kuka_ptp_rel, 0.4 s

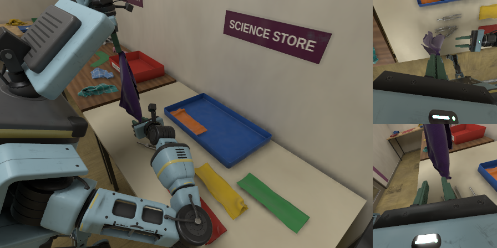R joints 87 44 -65 122 93 -33 -24, 439 10 178, 10 95 -31, 99 -10 1, 32. L joints 152 33 -78 88 116 -111 39, 470 160 434, 11 -9 -99, -43 -90 4, 2. Torso joints 368. Base. Camera 119 -638 714, 53 58 -62, 75 -66 2

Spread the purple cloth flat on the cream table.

R: PTP_REL {A1 -0.18, A2 -0.02, A3 0.45, A4 -0.94, A5 1.50, A6 -0.43, A7 -1.75}
L: PTP_REL {A1 0.77, A2 -2.33, A3 -2.23, A4 -3.26, A5 1.38, A6 -3.10, A7 7.94}
L: GRIP(0.0)
